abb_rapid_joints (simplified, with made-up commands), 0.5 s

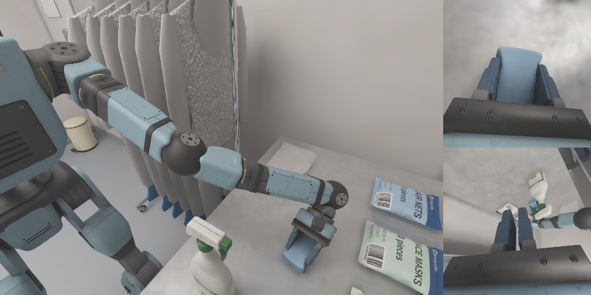R joints 88 35 -68 117 -90 91 -156, 502 -87 1279, 18 29 -94, -85 53 0, 8. L joints 68 0 98 35 -52 -105 40, 719 392 883, -13 -73 -67, -99 17 0, 47. Torso joints 396. Camera 757 47 1447, -51 64 -58, 81 59 -6
T_ROB_R: MoveAbsJ [87.8,34.6,-67.7,116.7,-90.4,91.5,-156.2], v10, fine, tool0;
T_ROB_R: g_MoveTo 7.9;
T_ROB_L: MoveAbsJ [68.1,0.3,98.2,34.8,-52.5,-104.9,40.2], v10, fine, tool0;
T_ROB_L: g_MoveTo 47.1;
Set_torso [396.4];

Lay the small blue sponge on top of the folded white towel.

T_ROB_R: MoveAbsJ [87.9,34.5,-67.7,116.6,-90.3,91.6,-156.2], v10, fine, tool0;
T_ROB_R: g_MoveTo 9.0;
T_ROB_L: MoveAbsJ [72.5,-1.7,98.3,52.0,-54.0,-112.4,35.9], v200, fine, tool0;
T_ROB_L: g_MoveTo 45.5;
Set_torso [395.5];
